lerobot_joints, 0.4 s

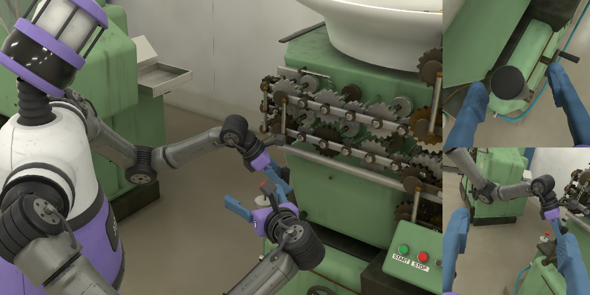R joints 42 23 -23 91 -60 83 -59, 477 -73 1020, -26 96 -7, 97 26 0, 100. L joints 32 26 -21 102 -156 82 20, 619 268 854, 66 -5 -75, -8 -100 0, 70. Torso joints 167. Camera 290 -1140 1688, 10 89 -45, 99 -12 -1
{"right_j1.pos": 41.8, "right_j2.pos": 23.5, "right_j3.pos": -23.4, "right_j4.pos": 90.5, "right_j5.pos": -60.2, "right_j6.pos": 83.3, "right_j7.pos": -59.1, "right_grip.pos": 100, "left_j1.pos": 32.1, "left_j2.pos": 26.4, "left_j3.pos": -20.8, "left_j4.pos": 101.7, "left_j5.pos": -156.3, "left_j6.pos": 81.8, "left_j7.pos": 19.8, "left_grip.pos": 70, "t1.pos": 167.0}

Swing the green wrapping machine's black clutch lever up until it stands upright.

{"right_j1.pos": 41.8, "right_j2.pos": 23.5, "right_j3.pos": -23.4, "right_j4.pos": 90.5, "right_j5.pos": -60.2, "right_j6.pos": 83.3, "right_j7.pos": -59.1, "right_grip.pos": 100, "left_j1.pos": 32.7, "left_j2.pos": 31.8, "left_j3.pos": -21.6, "left_j4.pos": 113.5, "left_j5.pos": -152.2, "left_j6.pos": 89.5, "left_j7.pos": 26.2, "left_grip.pos": 70, "t1.pos": 167.1}
